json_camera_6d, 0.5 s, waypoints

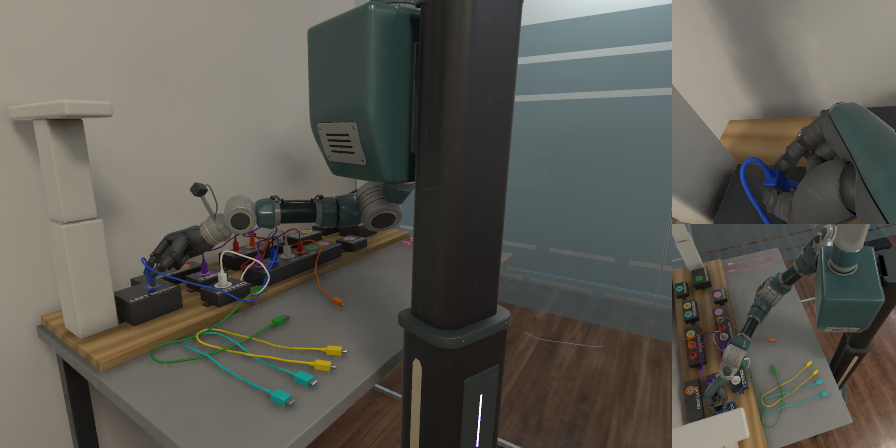R -396 101 881, -51 73 -45, -74 -10 67, 4, tips 16 34 124, 16 60 125, 7 45 63, -10 43 56, -22 42 51. Base. Camera 402, -1 -97 -23
{"arm": {"position": [-0.396, 0.101, 0.881], "rotation": [-0.444, -0.671, -0.594, -0.736, -0.105, 0.669], "gripper": 0.004, "thumb": [0.016, 0.034, 0.124], "index": [0.016, 0.060, 0.125], "middle": [0.007, 0.045, 0.063], "ring": [-0.010, 0.043, 0.056], "little": [-0.022, 0.042, 0.051]}, "base": [0.000, 0.000, 0.000]}

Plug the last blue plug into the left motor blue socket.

{"arm": {"position": [-0.394, 0.086, 0.879], "rotation": [-0.450, -0.665, -0.596, -0.735, -0.103, 0.670], "gripper": 0.000, "thumb": [0.016, 0.039, 0.123], "index": [0.016, 0.055, 0.123], "middle": [0.007, 0.045, 0.064], "ring": [-0.011, 0.043, 0.056], "little": [-0.021, 0.042, 0.052]}, "base": [0.000, 0.000, 0.000]}
